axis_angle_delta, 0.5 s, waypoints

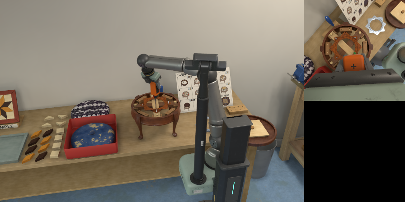R 401 290 379, 28 -31 -91, -74 -68 1, 42. Base. Camera -1094 515 1224, 84 -11 -53, -16 -99 -5

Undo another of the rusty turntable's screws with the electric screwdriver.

position: 1.0 0.9 1.3; rotation: 0.05 -0.04 1.00 1.0; gripper: 3.2
base: 0.0 0.0 0.0
